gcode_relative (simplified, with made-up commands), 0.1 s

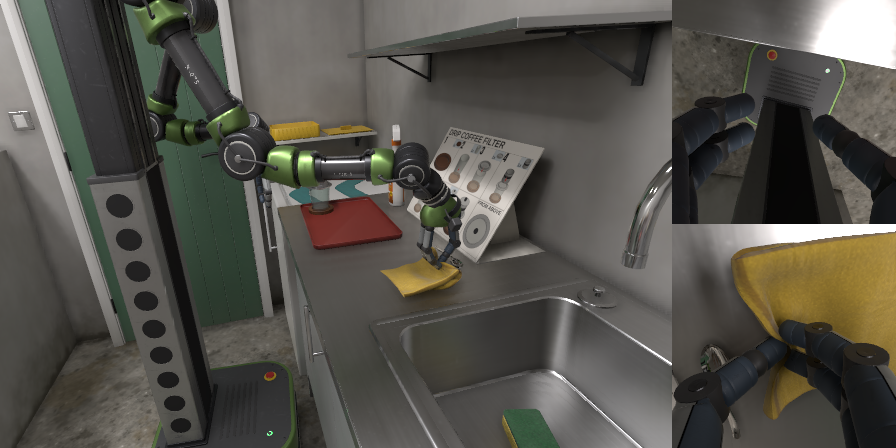R 618 -371 42, -1 0 -100, -100 -10 1, 0, tips 0 -7 146, 12 5 147, -12 5 147. L 233 99 83, 0 0 -100, 17 -98 0, 40, tips 0 29 145, 12 -28 146, -12 -28 147. Base. Camera 295 -1123 453, 12 92 -36, 99 -15 -6

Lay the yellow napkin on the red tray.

T1 G91 G1 X-8.0 Y2.9 Z19.0 A-0.2 B0.2 C3.2 S0.0
T2 G91 G1 X0.0 Y0.0 Z0.0 A0.0 B0.0 C0.0 S40.3
